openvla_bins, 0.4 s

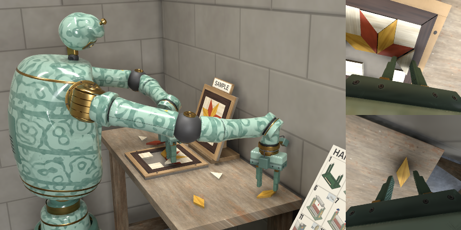R 318 236 1484, 3 95 30, 82 15 -56, 47. L -6 167 1725, 4 96 29, 39 26 -89, 33. Base. Camera 1512, -3 -95 -30

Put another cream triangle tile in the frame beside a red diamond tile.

128 139 131 128 130 129 110 128 132 130 128 128 128 0 128 128 128
